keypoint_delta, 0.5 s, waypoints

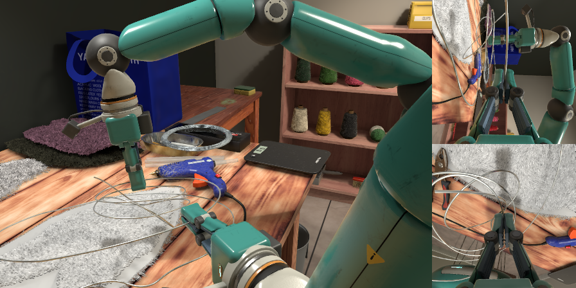R -154 313 599, 12 99 -8, -15 9 98, 0. L -37 273 417, -53 0 85, 0 -100 0, 0. Camera 446, -1 37 93, 100 2 0

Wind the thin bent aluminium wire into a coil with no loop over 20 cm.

R483501425490504526468502500 L500500500501504499501495499
